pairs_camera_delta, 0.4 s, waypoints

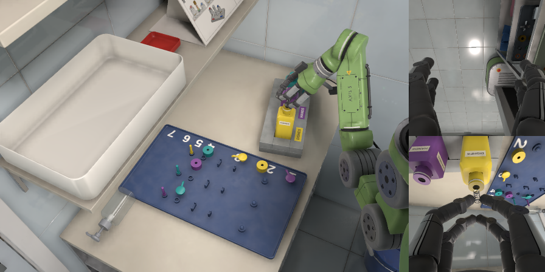R 243 -118 1144, -50 42 76, -27 75 -60, 7, tips 18 -10 146, 18 13 147, -18 5 146, -18 -8 146. L -192 557 843, 7 64 77, 51 -68 52, 126, tips 18 74 147, 18 -74 147, -18 -74 147, -18 74 147. Base. Camera 1873, -7 -64 -77

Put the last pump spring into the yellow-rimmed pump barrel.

R: position x=+1 y=+7 z=+9 grip=-2 thumb thumb_x=+0 thumb_y=+0 thumb_z=+0 | L: position x=+0 y=+0 z=+0 | base forward=+0 left=+0 turn_left=+0.0
